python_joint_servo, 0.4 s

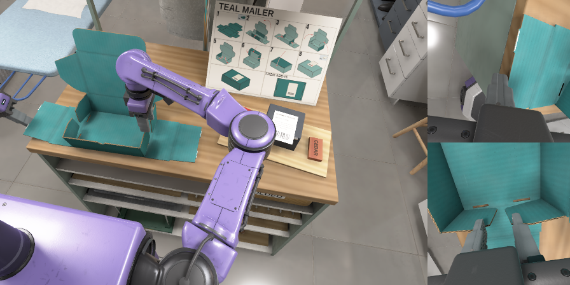R joints 97 19 87 88 -46 -110 11, 491 -12 86, -3 -1 -100, 100 7 -3, 38. L joints 120 94 54 112 -54 -77 41, 451 383 24, 22 -38 -90, 6 -91 40, 0. Torso joints 664. Camera 13 -270 749, 56 6 -83, 18 -98 6
right.servo_j([1.695, 0.336, 1.515, 1.541, -0.803, -1.919, 0.185])
right.gripper.move(0.038)
left.servo_j([2.088, 1.645, 0.935, 1.947, -0.943, -1.348, 0.722])
left.gripper.move(0.000)
torso.move(0.664)

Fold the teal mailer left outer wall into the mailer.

right.servo_j([1.680, 0.332, 1.510, 1.530, -0.813, -1.913, 0.172])
right.gripper.move(0.040)
left.servo_j([2.186, 1.572, 1.045, 2.041, -0.901, -1.433, 0.976])
left.gripper.move(0.015)
